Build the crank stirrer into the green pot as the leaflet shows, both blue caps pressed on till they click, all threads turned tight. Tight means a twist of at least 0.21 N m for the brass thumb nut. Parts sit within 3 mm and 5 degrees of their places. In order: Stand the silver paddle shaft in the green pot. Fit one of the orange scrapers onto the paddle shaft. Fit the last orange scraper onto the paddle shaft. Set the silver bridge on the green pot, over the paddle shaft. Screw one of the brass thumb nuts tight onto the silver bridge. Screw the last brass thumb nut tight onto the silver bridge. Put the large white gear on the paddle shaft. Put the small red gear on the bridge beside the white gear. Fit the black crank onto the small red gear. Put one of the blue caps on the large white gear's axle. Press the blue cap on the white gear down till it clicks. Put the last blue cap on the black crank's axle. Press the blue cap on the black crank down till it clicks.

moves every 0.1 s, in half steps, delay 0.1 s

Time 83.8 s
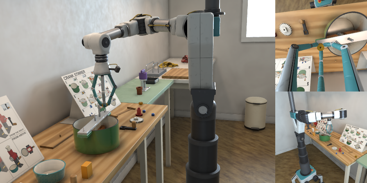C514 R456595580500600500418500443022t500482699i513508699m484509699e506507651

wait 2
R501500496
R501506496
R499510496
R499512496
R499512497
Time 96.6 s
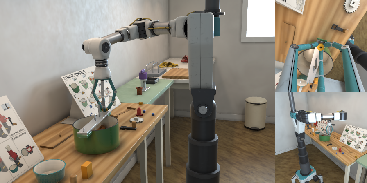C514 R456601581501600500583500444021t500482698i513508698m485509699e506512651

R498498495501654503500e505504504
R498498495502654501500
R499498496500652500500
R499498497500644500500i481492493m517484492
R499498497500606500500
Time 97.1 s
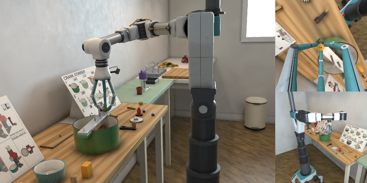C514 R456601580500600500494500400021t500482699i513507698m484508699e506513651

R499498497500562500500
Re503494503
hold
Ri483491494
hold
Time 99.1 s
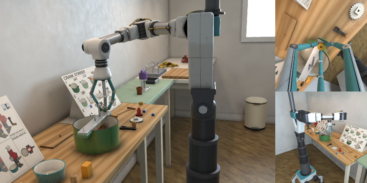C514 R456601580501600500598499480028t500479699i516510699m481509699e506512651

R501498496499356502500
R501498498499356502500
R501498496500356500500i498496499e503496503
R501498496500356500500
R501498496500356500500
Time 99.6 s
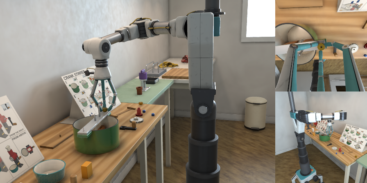C514 R456601580500600500572500570028t500479699i516510699m481509699e506511651

R501498496500358500500i498496499
R501498496500358500500i498495498
R501498496500358500500e503492503
R501498496500356500500i497496498
R501496496500356500500
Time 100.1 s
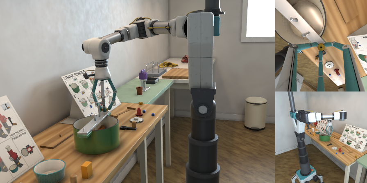C514 R456601581500600500483500599028t500479699i515510698m481509699e506511651

R502496494500356500500i498495499
R504496495500356500500
R503498497500358500500
R503498499500358500500e506496507
R503498499500358500500
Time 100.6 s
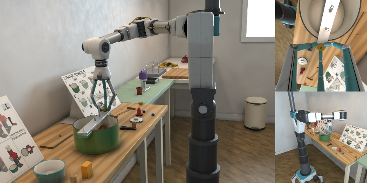C514 R456601580500600500409500542027t500479699i515508698m480509699e506510651

R503498499500356500500i497498500
R503498499500356500500
R503498499500364500500i498498500
R503498499500400500500e502496501
R503498499500442500500
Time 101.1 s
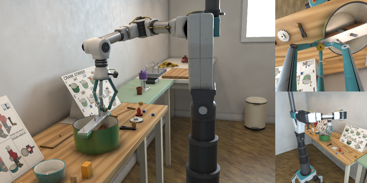C514 R456601580500600500413500451027t500479699i515509699m480509699e506510651

hold
hold
Ri499497499
hold
Rt500501500i501498500m503501500
R501498496500506500500t500503501i502499501m504500501
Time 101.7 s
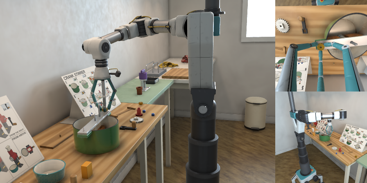C514 R456601580500600500423500437027t500479699i515510699m480509699e506509651

R501498496500514500500m504499501
R501498496500528500500t500499500i501500500m504498500
R501498496500544500500t500503499i497498499m503498499
R501498496500572500500t500509497i490494496m509494496
R503498497500598500500t500512497i487493496m511492496
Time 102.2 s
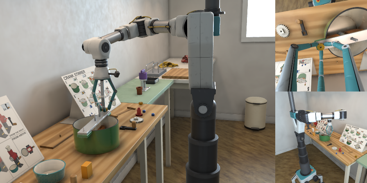C514 R456601580500600500413500450025t500480699i516509699m484510700e506509651

R503498497502622501500t500512497i487493496m513490495
R503498497502638501500t500512496i486493495e503502503
R501498496500646500500m513488494
R501498496500650500500
R501498498500652500500e502502501
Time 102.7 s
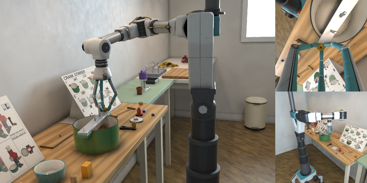C514 R456601580500600500405500532022t500483699i514508699m485510699e506510651

R503498497500652500500
R503498497500652500500
R503498497500652500500
R503498497500654500500t500512496i484491494m514485493e502502501
R503498497500654500500t500514496i482490493m516484492
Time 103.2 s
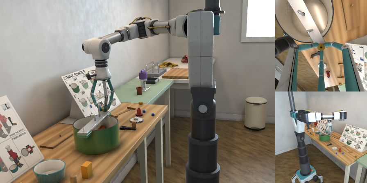C514 R455601581500600500478500598022t500483699i514508699m485510699e506511651

R503498497500654500500t500516495i480489492m518483491
R504498495500652500500
R504498495500652500500e503502503
R502498494500652500500m517483492
R502498494500652500500
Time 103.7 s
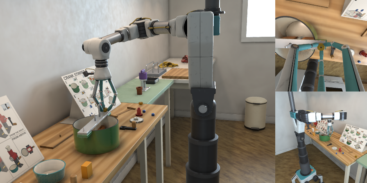C514 R456601581500600500573500568021t500483699i515508699m486510699e506511651

R502498494500652500500
R502498494500654500500
R502498494500654500500e505506504
R502498494500654500500i479490492m517482492
R500498494500652500500
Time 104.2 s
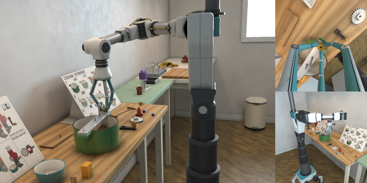C514 R456601581500600500596500472021t500482699i514508699m486509699e506512651

R500498494500652500500e502504501
R499498496500652500500
R499498496500652500500
R499498496500652500500
R499498496500654500500e506504507
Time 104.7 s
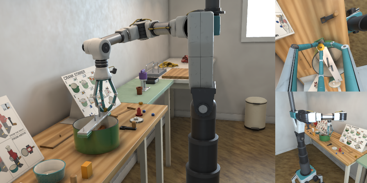C514 R456601581500600500535500406021t500482699i514508699m485509699e506513651

R499498497500646500500
R499498497500608500500
hold
hold
R501498498
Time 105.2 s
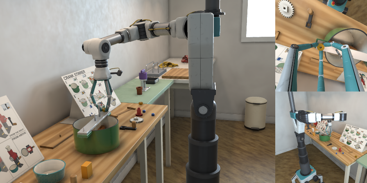C514 R456601580500600500452500412021t500482699i513508699m485508699e506514651

Rt500516495i481490492m517482491
hold
Rt500512497i486492495m513487494
R501498498502490501500t500504499i495497499m505496499
R501498498502472501500t500500499i501500500m500501500
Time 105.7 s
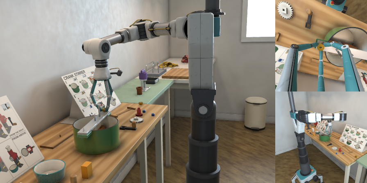C514 R456601580500600500450500413022t500481699i514508699m484508699e506514651

R501498498500436500500t500499500i501501500m499501500
R501498498500398500500t500499500i501501500m498501500
R501498498500370500500t500498500i502500500m498501500e502494501
R503498497500356500500m498501500
R503498497500350500500t500499500
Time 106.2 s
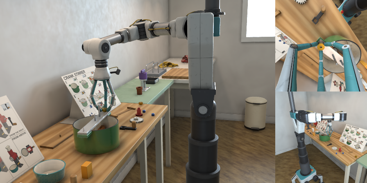C514 R456601580500600500503500400028t500479699i517510699m482510700e506513651

R503498497500348500500
R501498498500346500500t500501500e503496503
R501498498500346500500i501501500m499501500
R501498496500346500500t500499500i502501500
R501496496499346502500t500499500
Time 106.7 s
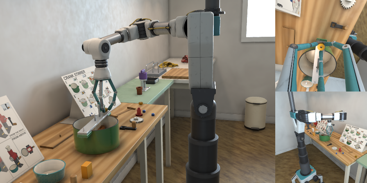C514 R456601580501600500587500451030t500479699i518510699m481511700e506512651

R501496496499346502500i501501500e502492501
R503496499500346500500
R503498499500346500500
R501498498500346500500i501500500
R501498498500346500500t500499500
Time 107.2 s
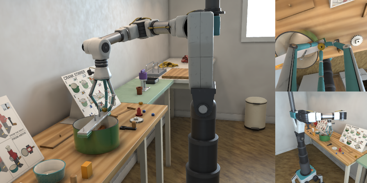C514 R456601580500600500586500551032t500478699i519511699m480511700e506511651

R501498498500346500500e503496503
R501498496500346500500
R501498496500346500500
R503498497500346500500
R503498499500346500500e506496507
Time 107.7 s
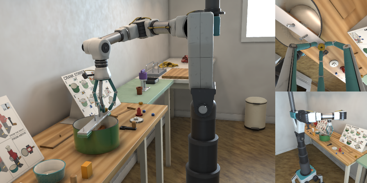C514 R456601580500600500499500600033t500477699i520511699m480511700e506511651

R503498499500346500500
R501496498500346500500
R501496496500346500500
R501496496500346500500e503494503
R501498496500346500500
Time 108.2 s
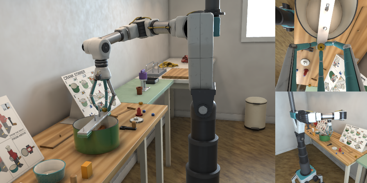C514 R456601580500600500413500550033t500477699i520511699m480511700e506510651

R501498498500346500500
R503498497500346500500
R503498499500354500500e505498504
R503498499500392500500
hold
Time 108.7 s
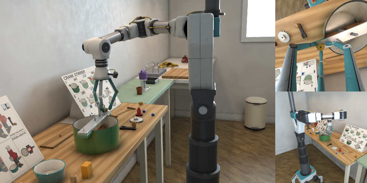C514 R456601580500600500412500452033t500477699i520511699m480511700e506510651

hold
R501498496500490500500
hold
hold
hold
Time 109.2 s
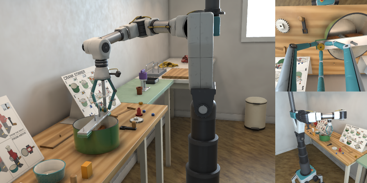C514 R456601580500600500423500437033t500477699i520511699m480511700e506509651

R501498496500506500500t500502500i498499500m503499500
R501498498500514500500t500504500i496498500m505498500
R501498498500528500500t500504500i496498500m505498500
R501498498500546500500t500504500i496498500m504497500
R503498497500572500500t500499500i496498500m500499500
R503498497500598500500t500501500i499499500m502498499
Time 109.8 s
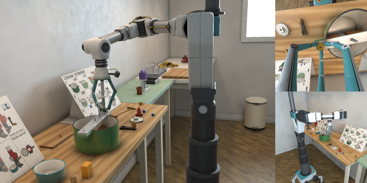C514 R455601580500600499415500447025t500480699i516509700m484510700e506509651

R503498497502622501500t500507498i492496497m509494497e503500503
R501498498502638501500t500512496i486492494m516490494
R501498498500646500500i485493495m515488494
R503498497500650500500t500510497
R503498497500652500500i486494495e506502507
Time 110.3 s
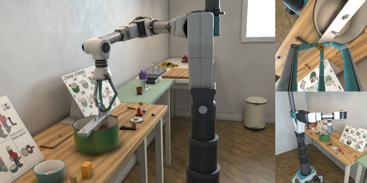C514 R455601580500600500403500523022t500482699i515507699m486511700e506510651

R503498497500654500500
R503498497500654500500t500511497i483493494m516486493
R503498497500652500500t500513496i481492493m518485492
R503498497500652500500t500514496i479490492m520483491e502502501
R503498497500652500500
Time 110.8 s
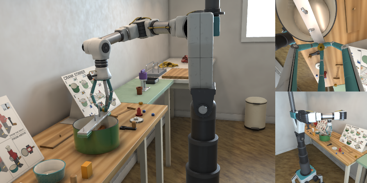C514 R455601581500600500469500595021t500483698i514507699m486511700e506511651

R504498495500652500500i479491492m519483491
R504498495500652500500t500514495
R502498494500654500500e503502503
R502498494500654500500
R502498494500654500500
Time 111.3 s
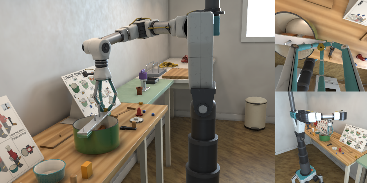C514 R456601581500600500566500575021t500483698i514507699m487511699e506511651

R502498494500652500500
R502498494500652500500
R502498494500652500500e502502501
R500498494500652500500
R500498494500652500500
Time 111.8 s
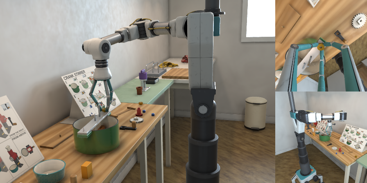C514 R456601581500600500598500482021t500482698i514507699m487511699e506512651

R499498496500652500500
R499498496500654500500i479493492m518482491
R499498496502654501500e506504507
R499498496502654501500
R499498496502652501500
